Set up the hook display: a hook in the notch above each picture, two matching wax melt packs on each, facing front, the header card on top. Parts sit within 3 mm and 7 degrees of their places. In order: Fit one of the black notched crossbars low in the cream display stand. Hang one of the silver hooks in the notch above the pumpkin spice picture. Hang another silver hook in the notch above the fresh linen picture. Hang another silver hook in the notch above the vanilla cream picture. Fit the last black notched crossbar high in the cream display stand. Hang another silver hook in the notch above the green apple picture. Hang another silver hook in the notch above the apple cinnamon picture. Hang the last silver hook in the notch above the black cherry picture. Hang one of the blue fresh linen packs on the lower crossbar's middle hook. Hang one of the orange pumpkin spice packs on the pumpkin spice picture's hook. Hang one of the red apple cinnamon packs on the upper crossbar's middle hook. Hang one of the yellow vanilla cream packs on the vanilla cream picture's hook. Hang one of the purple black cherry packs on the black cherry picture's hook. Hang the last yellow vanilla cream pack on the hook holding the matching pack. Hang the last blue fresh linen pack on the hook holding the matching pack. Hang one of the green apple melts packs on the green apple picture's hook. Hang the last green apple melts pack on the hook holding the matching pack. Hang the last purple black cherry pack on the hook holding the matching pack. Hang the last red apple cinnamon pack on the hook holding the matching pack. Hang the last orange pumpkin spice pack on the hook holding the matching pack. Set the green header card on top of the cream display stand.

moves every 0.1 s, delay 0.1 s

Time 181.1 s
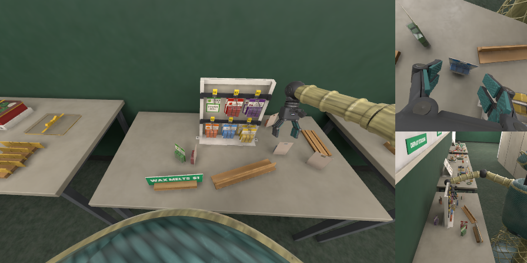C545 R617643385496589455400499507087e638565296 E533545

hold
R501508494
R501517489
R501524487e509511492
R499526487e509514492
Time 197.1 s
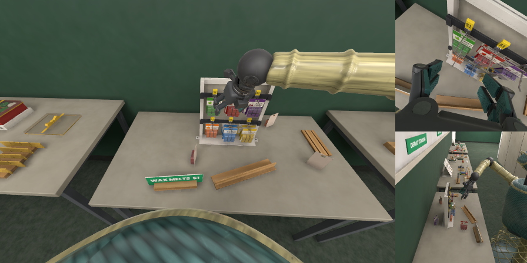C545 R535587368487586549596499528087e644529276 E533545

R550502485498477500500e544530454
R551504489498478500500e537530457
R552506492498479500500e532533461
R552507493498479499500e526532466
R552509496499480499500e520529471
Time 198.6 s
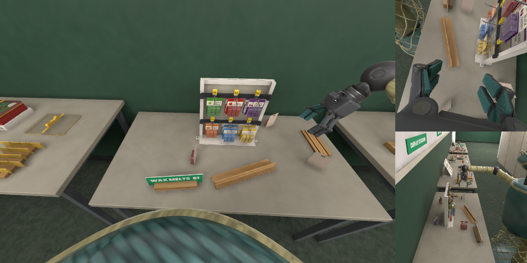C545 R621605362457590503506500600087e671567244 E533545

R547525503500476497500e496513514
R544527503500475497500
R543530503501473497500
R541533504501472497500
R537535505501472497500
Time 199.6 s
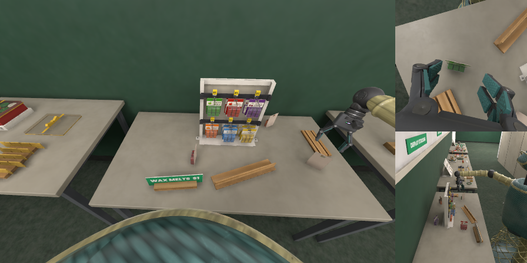C545 R659639363474592472424499565087e665576260 E533545

R499514498500497499500
R497507499
hold
hold
hold
R497507496
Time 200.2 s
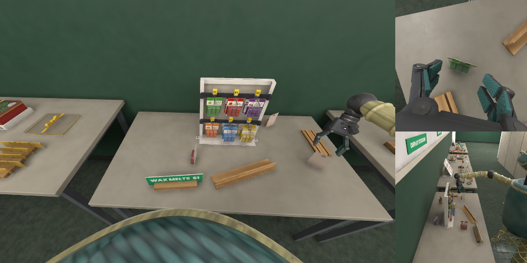C545 R659643363476593471422499563087e665577260 E533545

R495516492500501499500
R495524489e505514488
R494525489500501500500
R495520491500501500500
R496511494500501500482
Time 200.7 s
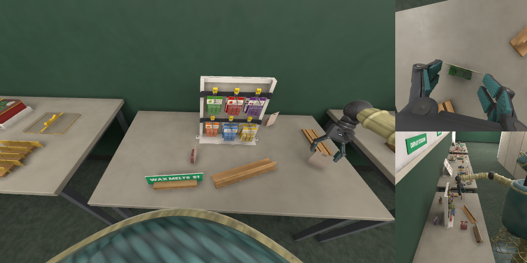C545 R656652358476593471423500564087e667580255 E533545

hold
R499502499
R500500499
R500498499
R500490500
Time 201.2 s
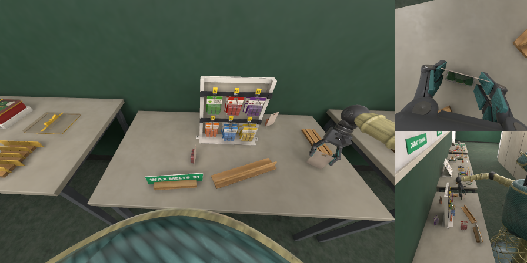C545 R656654356476593471423500564072e667581254 E533545

R498479501
R493471502e500489500
R487468503500501499500e500489500
R477467502499505499500e501488500
R467466502499509500500
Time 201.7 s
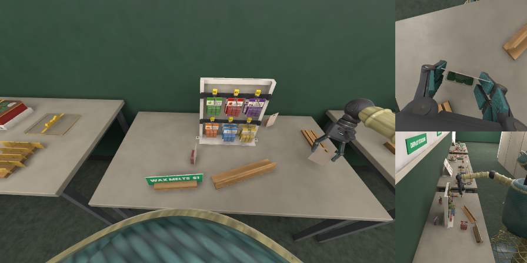C545 R653645357476593472424500565072e668578254 E533545

R461467501499513500500
R457470500499516501500
R454474499499519501500e502491494
R452477499499521501500e502494494
R451480498500522502500e503495492
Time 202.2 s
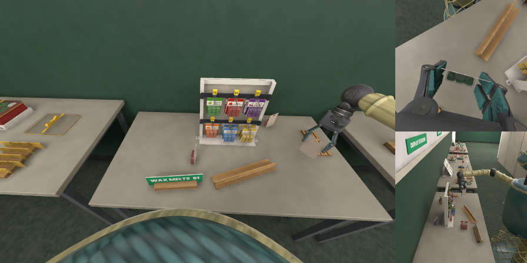C545 R632628358470593478444502583072e668570252 E533545

R450481498500523502500e503494492
R450483497500524501500e502493494
R449485497500525501500e501490495
R449486498500526502500e501490495
R449486497500526502500e500490498
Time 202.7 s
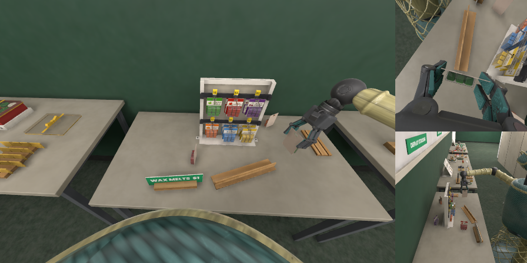C545 R601617357462593495490501599072e669565248 E533545

R449487497500526502500e498486501
R448488498500526501500e497485504
R448489499501527501500e495482507
R449489500501528501500e491478513
R450489501500528501500e487475519
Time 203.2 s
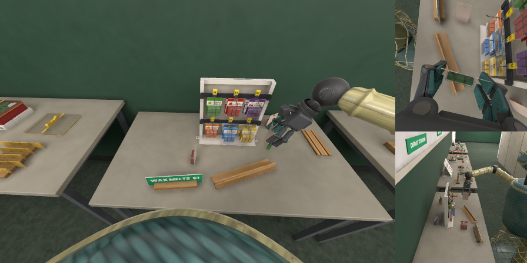C545 R573611356464592515540500592072e666555252 E533545

R450489502500528501500e483470523
R450489504501528501500e477466528
R450489506501529500500e472464533
R450489509501530500500e465464539
R451490512501531500500e458463542
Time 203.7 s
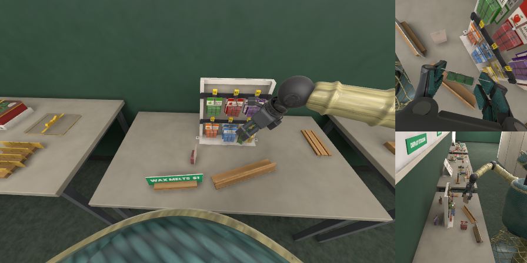C545 R548605358475591532578500562072e656540265 E533545

R454491516501530501500e453465542
R456492519501529501500e449469542
R464494520501526500500e452477537
R473496520501522500500e459484529
R483498521501515500500e471492521
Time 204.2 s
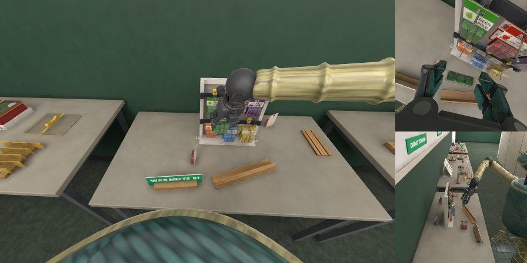C545 R523600368497591542600500507072e627521291 E533545

R491500521501509500500
R496501519
R499501514
R501500507
R500500501500500501500
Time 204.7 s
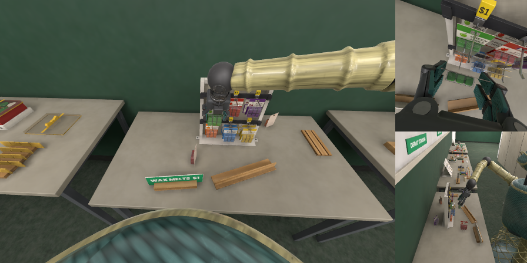C545 R519601377502591542600500496072e620521296 E533545

R500499500
hold
hold
hold
R500500506
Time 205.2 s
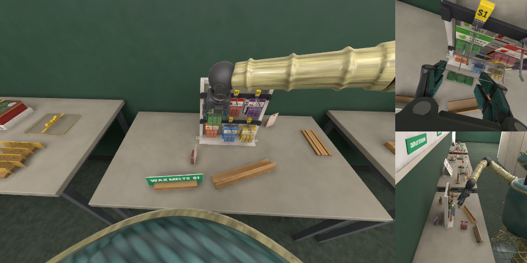C545 R519601378501591542600501495072e620521296 E533545

R500501512501500499500
R500503515e496506507
R500504515502500500500
R501504517504500500500
R500503518505500500500
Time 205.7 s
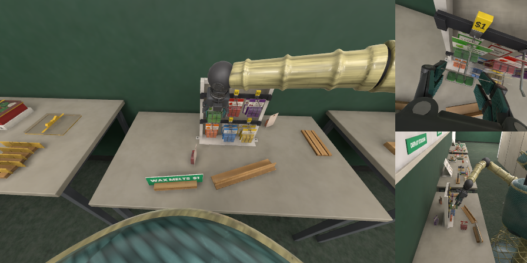C545 R519602385502590544600500495072e619524298 E533545

R500503514505500500500
R500503509
R500502503502500500500
hold
hold
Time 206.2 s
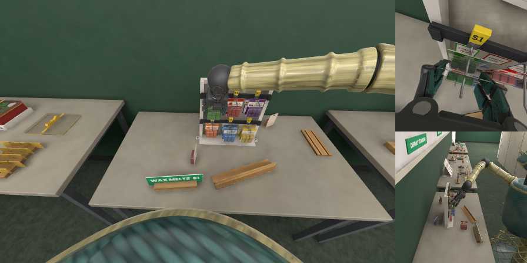C545 R519604390502587550600500495072e617524300 E533545

hold
hold
R500500501500500500510
R500500501500500500508e501504501
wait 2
R500498499
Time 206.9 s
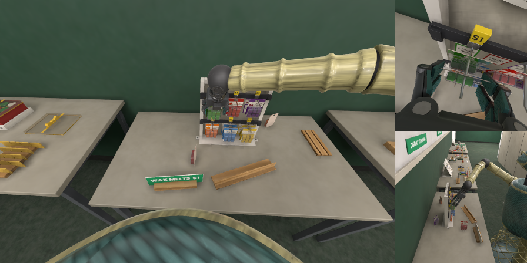C545 R519604391502587550600500495080e617525300 E533545

R500490494
R499482487
R499476478e506485487
R499476472e508485485
R500481476498498500500e507488487
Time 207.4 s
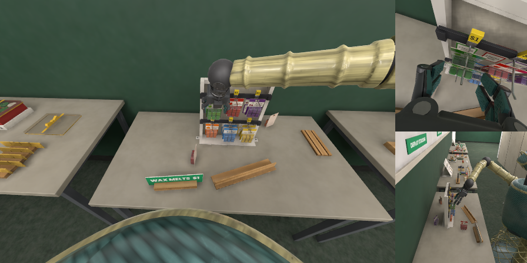C545 R519597385502587550600500495080e619520296 E533545

R500484484497495500507e508494490
R502479492494489500500e511500491
R504471500490481499500e512504493
R506467514488476498500e505510502
R506467528487474497500e493514514
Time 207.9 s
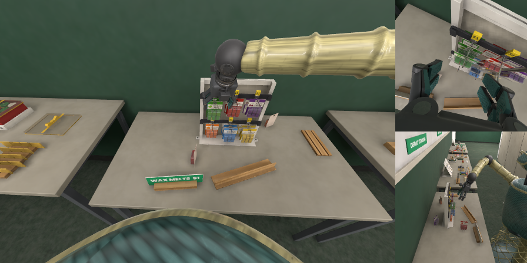C545 R520584378495591542599500513087e625518290 E533545

R505472540486472495500e479516526
R503477546487471493500e466514534
R501482548488471492500e455510536
R501485547490473491500e448507535
R500488540492477491500
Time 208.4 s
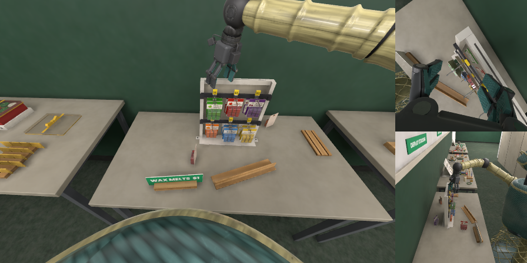C545 R523569401490599510575501566087e605526308 E533545

R500491532495481492500
R500494522497487494500
R500496514499493496500
R500498508500497497500
hold
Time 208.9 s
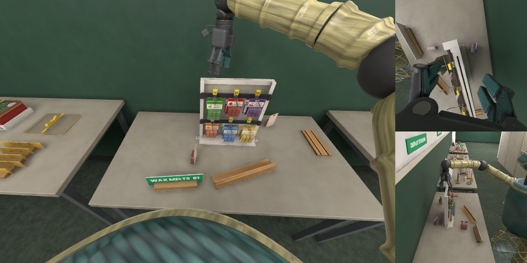C545 R524565414499600500554501584087e589526315 E533545

hold
hold
hold
R500501500
Re503501501
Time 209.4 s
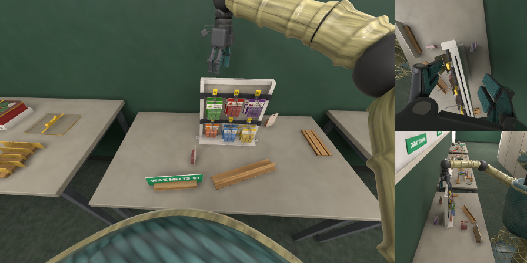C545 R524565415500600500554500584087e589526315 E533545

hold
R501500500e503497500
Re503495500
Re504494501
Re504494501
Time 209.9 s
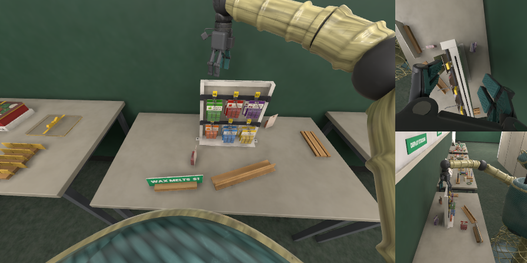C545 R524569415500600500554500584087e590528316 E533545

R499501500e503493501
Re503493501
Re504492501
Re505491501
Re505490502
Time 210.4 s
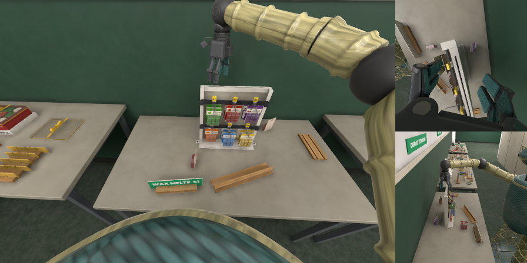C545 R524577415500600500554500584087e592531317 E533545

Re505490502
R500501500e504489501
Re504489501
Re504489502
Re504489502
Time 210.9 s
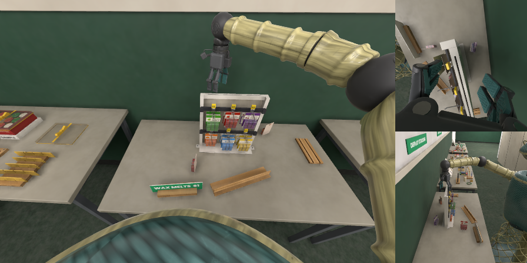C545 R524587415500600500554500584087e594536318 E533545

Re504489502
Re504489502
Re503488502
Re503488502
Re503489502
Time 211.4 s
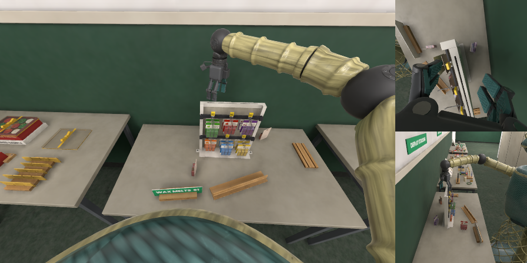C545 R524599415500600500554500584087e596542319 E533545

Re503489502
Re503489502
Re502489502
R500499500e502489501
Re502490501
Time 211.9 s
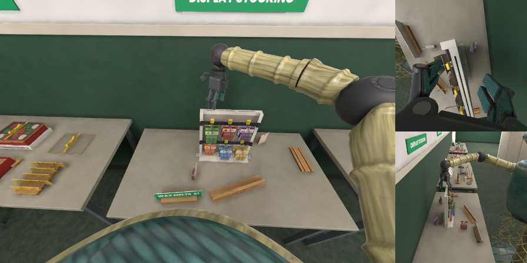C545 R524613415500600500554500584087e597548320 E533545

Re502490501
Re502490501
R500499500e501491501
Re501493501
Re501494501
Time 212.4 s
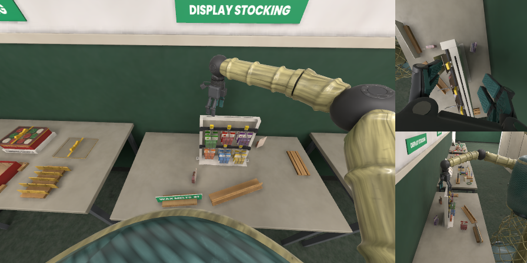C545 R524622415500600500554500584087e598553321 E533545

Re500493501
R500499500e501494500
Re501495500
hold
Re500498500
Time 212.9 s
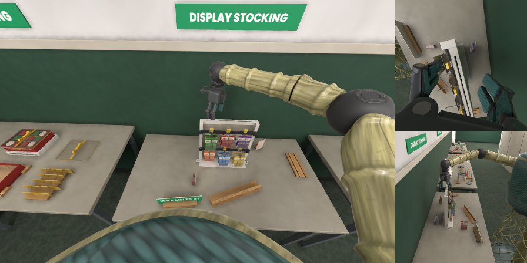C545 R524629415500600500554500584087e598557321 E533545

Re500497500
hold
hold
hold
hold
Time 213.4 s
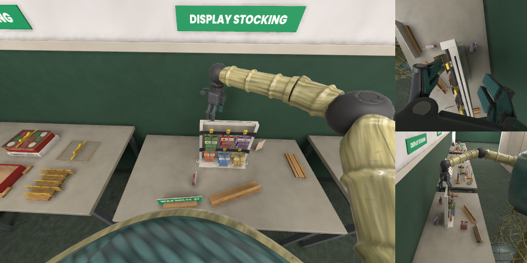C545 R524630415500600500554500584087e598557321 E533545

R501499500
R501499499
R503499499 B500500501
B500500503
B500500505
R502500499500501500500 B500500506
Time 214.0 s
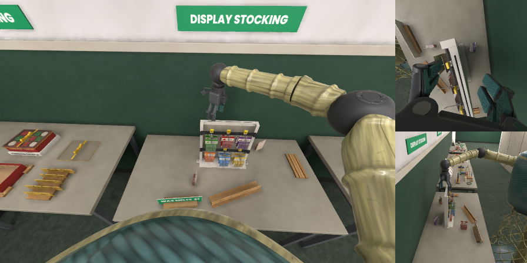C545 R525630415500600500554500584087e599557321 E533545

R505500499 B500500506
R508499499500501500500 B500500507
R509499498500501500500 B500500508
R509500498500501500500 B500500510
R510500498500502500500 B500500511
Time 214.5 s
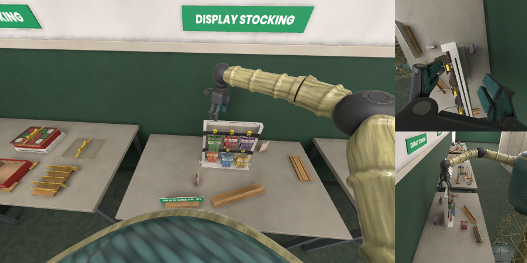C545 R528630414500600500556500583087e601556320 E533545

R512499498500502500500e510502496 B500500511
R515499497500502500500 B500500512
R516500496500502500500 B500500513
R516500496500502500500 B500500514
R516500496500503500500 B500500515
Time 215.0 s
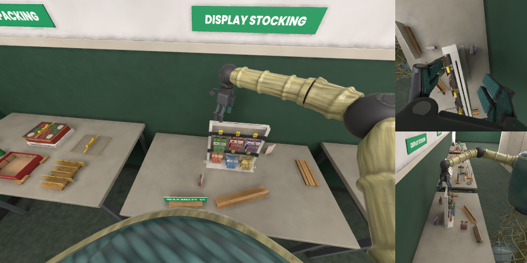C545 R537630412500600500559500580087e608556316 E533545

R518500496500503500500e513502494 B500500516
R520499495500503500500 B500500517
R521500494500503500500 B500500518
R522500494500503500500 B500500519
R523499493499504500500e516500490 B500500519
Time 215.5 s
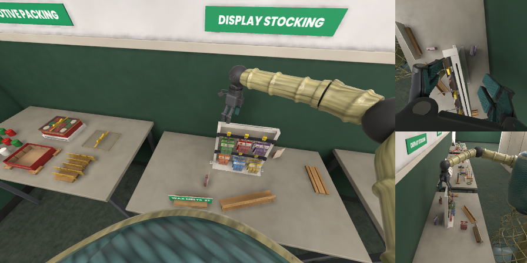C545 R548630409500600500564500577087e616556311 E533545

R524499492499504500500e518501488 B500500519
R525500492500504500500e518500488 B500500520
R526499492500504500500e518498487 B500500521
R525499491500504500500e518498486 B500500522
R526500490500504500500e519499485 B500500522
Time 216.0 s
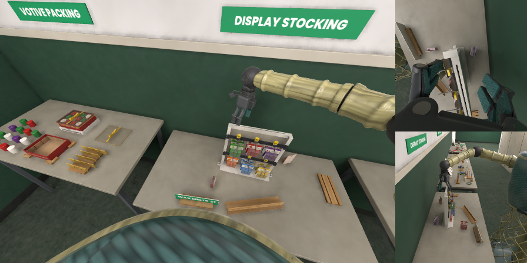C545 R561630405500600500569500572087e625556305 E533545

R527500489500504500500e519500485 B500500522
R528499488500504500500e519499484 B500500523
R529499488500504500500e519498483 B500500524
R528500487500505500500e518497483 B500500524
R528500486499505500500e518498482 B500500524
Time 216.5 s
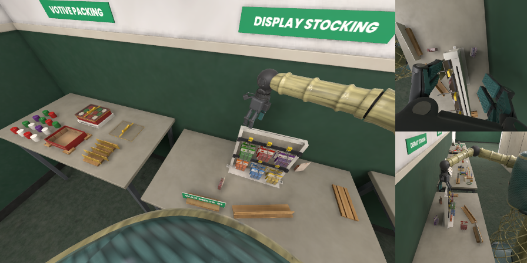C545 R578630398500600501576500565087e638554295 E533545

R529500485499505500500e519499480 B500500524
R530500484500505500500e519500480 B500500524
R530500484500505500500e519500479 B500500524
R528500483500504500500e518500479 B500500524
R528499483500504500500e517497478 B500500525
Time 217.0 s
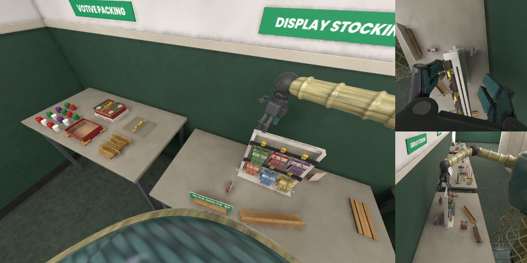C545 R594630389500600501581500558087e648554283 E533545

R528500482499505500500e516500479 B500500525
R528499482499505500500e516500478 B500500524
R528500481500505500500e516500477 B500500524
R527499481500505500500e515500477 B500500524
R526500480500505500500e514499477 B500500524
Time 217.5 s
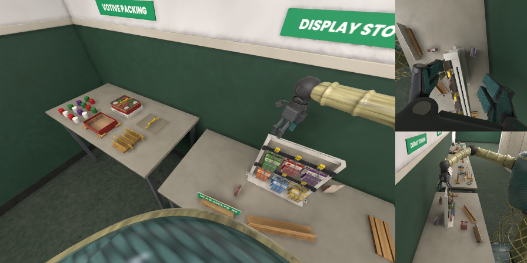C545 R608630380500600500586500551087e656554271 E533545

R526500480500505500500e514500476 B500500524
R525500480499505500500e513500476 B500500524
R525500479499504500500e512499476 B500500523
R524499479500504500500e512500475 B500500522
R524499479500505500500e512501474 B500500522
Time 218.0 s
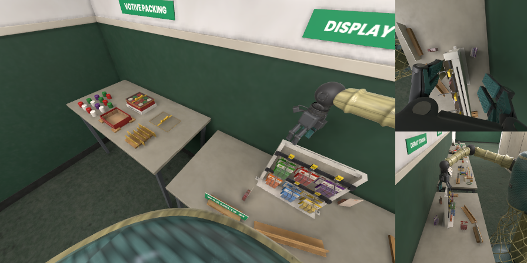C545 R624630367499600500591500542087e665554255 E533545

R523500479500505500500e511501475 B500500522
R522500479500505499500e510501475 B500500522
R520500479499504499500 B500500521
R520500479499504500500 B500500520
R520499479500504500500 B500500519
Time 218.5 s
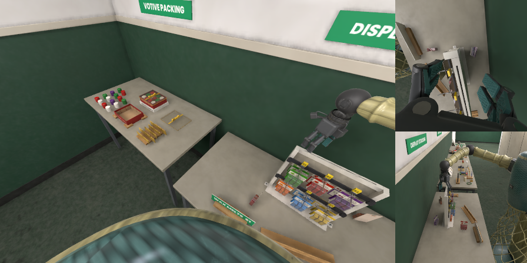C545 R636630355500600500594500534087e670554241 E533545

R518499479500504500500e508503475 B500500519
R517500480500504500500e507505477 B500500518
R517501481500504500500e506503478 B500500517
R515500481500504500500e505501479 B500500517
R514499482499503500500e504501481 B500500516
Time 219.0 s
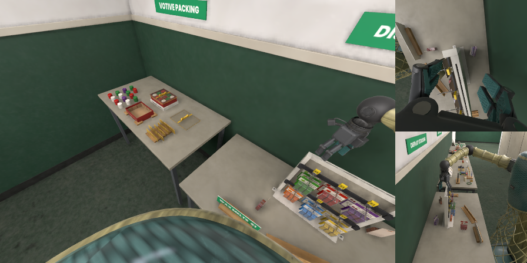C545 R646630344500600501596500527087e674555228 E533545

R514499482499503500500e504503480 B500500515
R513500483500503500500 B500500514
R512500484500503500500 B500500513
R511499484500503500500 B500500512
R510499486500503500500 B500500511
